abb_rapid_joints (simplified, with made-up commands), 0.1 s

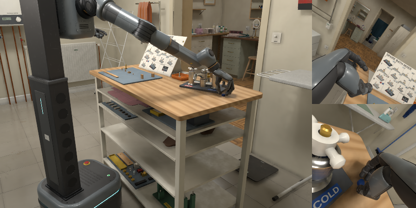R joints 12 66 -32 55 39 -41 71, 469 -745 871, -1 -1 -100, 43 -90 0, 20, tips 16 27 123, 25 63 125, 6 63 124, -14 43 57. L joints 1 72 -3 96 131 -36 11, 588 358 1109, 19 -91 -38, -98 -21 0, 19, tips 17 -22 124, 26 -71 125, 6 -44 75, -13 -40 67. Torso joints 779. Base. Camera -808 -1313 1288, 73 60 -34, 63 -78 -1
T_ROB_R: MoveAbsJ [11.8,65.9,-32.1,55.1,39.3,-41.2,71.3], v10, fine, tool0;
T_ROB_R: g_MoveTo 20.1;
T_ROB_R: Set_thumb [16.5,26.7,123.5];
T_ROB_R: Set_index [25.0,63.1,124.7];
T_ROB_R: Set_middle [5.6,63.4,124.4];
T_ROB_R: Set_ring [-13.6,42.9,56.8];
T_ROB_L: MoveAbsJ [0.6,71.8,-2.7,95.7,131.5,-36.4,11.1], v10, fine, tool0;
T_ROB_L: g_MoveTo 19.2;
T_ROB_L: Set_thumb [16.5,-21.6,123.7];
T_ROB_L: Set_index [25.7,-71.1,125.0];
T_ROB_L: Set_middle [5.6,-43.5,74.9];
T_ROB_L: Set_ring [-13.1,-40.3,66.7];
Set_torso [779.2];
Set_base [0.0,0.0,0.0];

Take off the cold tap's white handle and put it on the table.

T_ROB_R: MoveAbsJ [9.3,71.5,-31.3,62.1,42.2,-44.0,72.9], v300, fine, tool0;
T_ROB_R: g_MoveTo 46.5;
T_ROB_R: Set_thumb [16.5,12.7,123.5];
T_ROB_R: Set_index [27.0,79.1,124.7];
T_ROB_R: Set_middle [5.6,79.4,124.4];
T_ROB_R: Set_ring [-13.6,42.1,61.4];
T_ROB_L: MoveAbsJ [0.5,71.8,-2.6,95.7,131.6,-36.4,11.1], v10, fine, tool0;
T_ROB_L: Set_thumb [16.7,-20.8,123.5];
T_ROB_L: Set_index [26.0,-71.6,124.8];
T_ROB_L: Set_middle [5.6,-43.5,75.0];
T_ROB_L: Set_ring [-13.2,-39.8,66.3];
